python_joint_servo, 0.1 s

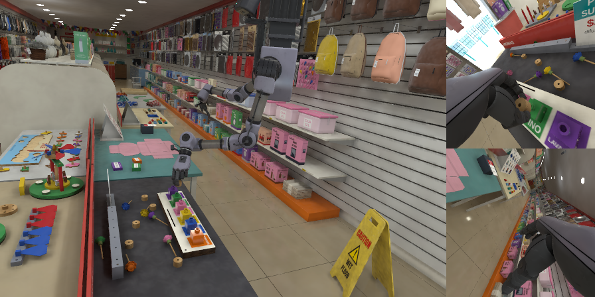R joints 40 38 49 157 69 -154, 542 -698 329, -35 -46 -82, 62 -77 16, 96, tips 15 -12 123, 26 105 124, 5 106 125, -16 106 122, -40 102 103. L joints 4 -7 76 -45 -84 98, 415 320 141, 0 0 -100, 3 -100 0, 25, tips 15 -26 124, 22 -65 125, 5 -66 125, -12 -43 56, -28 -40 51. Torso joints 696. Base. Camera -34 1638 745, 17 -94 -28, -98 -20 8
right.servo_j([0.692, 0.657, 0.861, 2.747, 1.198, -2.681])
right.gripper.move(0.096)
right.move_thumb(0.015, -0.012, 0.123)
right.move_index(0.026, 0.105, 0.124)
right.move_middle(0.005, 0.106, 0.125)
right.move_ring(-0.016, 0.106, 0.122)
right.move_little(-0.040, 0.102, 0.103)
left.servo_j([0.077, -0.130, 1.321, -0.782, -1.474, 1.719])
left.gripper.move(0.025)
left.move_thumb(0.015, -0.026, 0.124)
left.move_index(0.022, -0.065, 0.125)
left.move_middle(0.005, -0.066, 0.125)
left.move_ring(-0.012, -0.043, 0.056)
left.move_little(-0.028, -0.040, 0.051)
torso.move(0.696)
base.move(0.000, 0.000, 0.000)

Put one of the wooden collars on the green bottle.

right.servo_j([0.680, 0.660, 0.874, 2.754, 1.203, -2.680])
left.servo_j([0.072, -0.128, 1.324, -0.784, -1.475, 1.718])
left.gripper.move(0.010)
left.move_thumb(0.016, -0.041, 0.120)
left.move_index(0.021, -0.058, 0.123)
left.move_middle(0.005, -0.057, 0.122)
left.move_little(-0.027, -0.040, 0.051)
base.move(0.013, -0.015, 0.056)
